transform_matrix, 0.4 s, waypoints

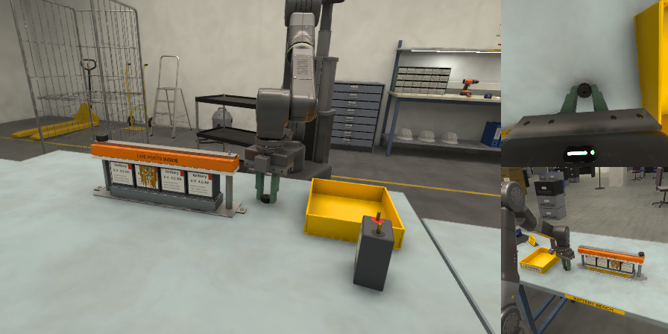R 499 205 15, 0 0 -100, -15 99 0, 26. Base. Camera 1039 566 321, -75 -58 -33, -62 78 3
matrix: -0.988 -0.152 -0.001 0.499 -0.152 0.988 -0.004 0.205 0.002 -0.004 -1.000 0.015; gripper: 0.026
base: 0.000 0.000 0.000

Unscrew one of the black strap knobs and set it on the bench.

matrix: -0.987 -0.158 -0.002 0.500 -0.158 0.987 -0.003 0.204 0.002 -0.003 -1.000 0.016; gripper: 0.042
